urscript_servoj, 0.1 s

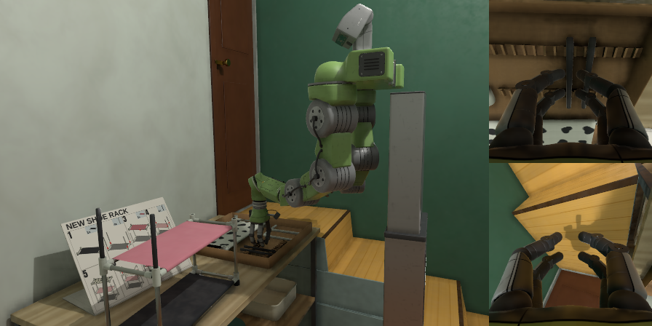R joints 62 -20 55 78 149 99 15, 313 -628 944, 24 -44 -86, 33 87 -36, 24, tips 18 -20 146, 18 20 146, -18 20 146, -18 -21 147. L joints -36 -1 51 43 38 -114 -18, 449 -72 832, 0 0 -100, 4 100 0, 16, tips 18 16 147, 18 -16 147, -18 -16 147, -18 16 147. Torso joints 767. Base. Camera -182 1253 1373, 46 -88 -14, -89 -46 -3
servoj([1.0743, -0.3578, 0.9626, 1.3626, 2.6066, 1.7304, 0.2558]) # right
rq_move(207) # right
set_thumb([0.018, -0.020, 0.146]) # right
set_index([0.018, 0.020, 0.146]) # right
set_middle([-0.018, 0.020, 0.146]) # right
set_ring([-0.018, -0.021, 0.147]) # right
servoj([-0.6297, -0.0108, 0.8814, 0.7515, 0.6550, -1.9896, -0.3200]) # left
rq_move(223) # left
set_thumb([0.018, 0.016, 0.147]) # left
set_index([0.018, -0.016, 0.147]) # left
set_middle([-0.018, -0.016, 0.147]) # left
set_ring([-0.018, 0.016, 0.147]) # left
set_torso([0.767])
set_base([0.000, 0.000, 0.0000])

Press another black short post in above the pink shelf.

set_ring([-0.018, -0.020, 0.147]) # right
servoj([-0.6312, 0.0105, 0.8346, 0.7399, 0.6255, -1.9331, -0.3474]) # left
set_base([0.000, 0.000, 0.0002])
